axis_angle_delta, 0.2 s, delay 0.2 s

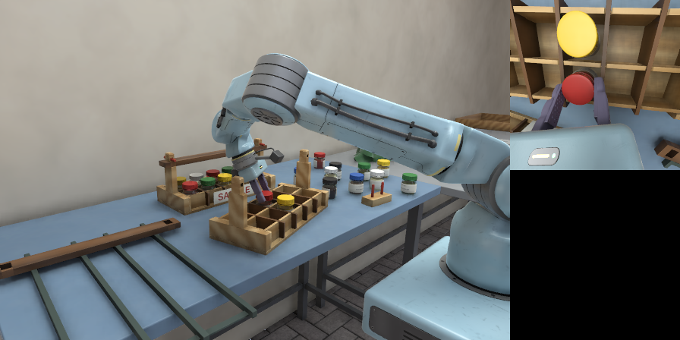R 564 87 68, -36 -22 -91, -50 87 -1, 44. Base. Camera -93 696 383, 72 -64 -26, -67 -75 0

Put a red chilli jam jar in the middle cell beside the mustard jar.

gripper: 5.4
